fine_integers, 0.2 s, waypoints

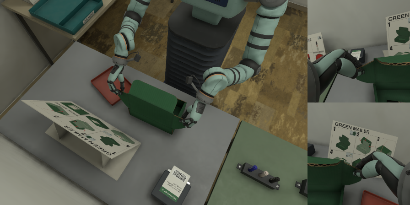R 568 -130 189, 24 46 -85, 93 -38 5, 0, tips 12 35 105, 17 44 104, 4 47 106. L 555 151 189, 28 -44 -85, -89 -46 -5, 0, tips 11 -32 104, 17 -41 105, 2 -44 105. Base. Camera 891 225 983, -39 -24 -89, -51 86 -1
56796,-13027,18907,-23093,-15799,-6928,0,1227,3506,10464,1708,4420,10430,389,4698,10628,55495,15144,18903,23982,-14791,7094,0,1108,-3231,10392,1750,-4058,10489,174,-4412,10486,0,0,0

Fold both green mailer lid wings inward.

55877,-12864,18800,-24032,-13255,-7599,38,1691,6467,8870,1663,2838,9641,417,3351,10000,54586,14887,18700,24788,-12183,7858,0,1594,-5901,9001,1517,-2228,9487,374,-3312,9886,2,-2,0
